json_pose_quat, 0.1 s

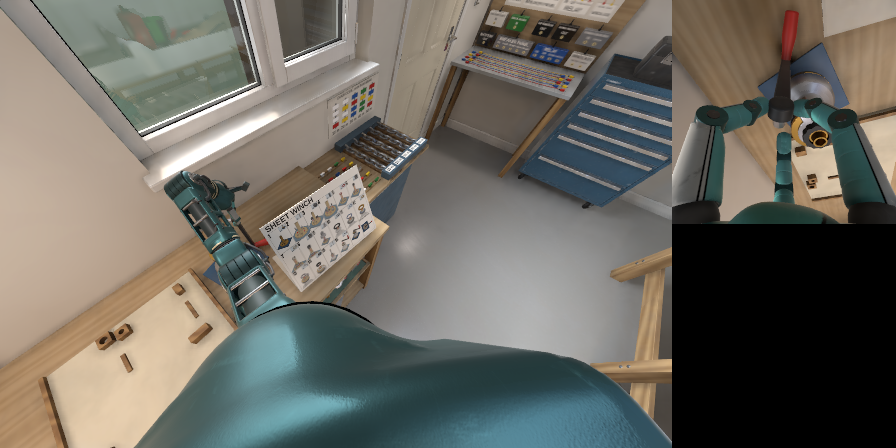R 635 166 206, 0 0 -100, -93 36 0, 35, tips 0 -26 153, 16 9 154, -29 17 153. Base. Camera 97 -24 832, 53 -19 -83, -33 -94 0
{"arm": {"position": [0.635, 0.166, 0.206], "rotation": [0.001, -0.565, 0.825, 0.002], "gripper": 0.035, "thumb": [0.000, -0.026, 0.153], "index": [0.016, 0.009, 0.154], "middle": [-0.029, 0.017, 0.153]}, "base": [0.000, 0.000, 0.000]}

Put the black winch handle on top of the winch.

{"arm": {"position": [0.636, 0.165, 0.207], "gripper": 0.021, "thumb": [0.000, -0.011, 0.147], "index": [0.002, 0.001, 0.147]}}
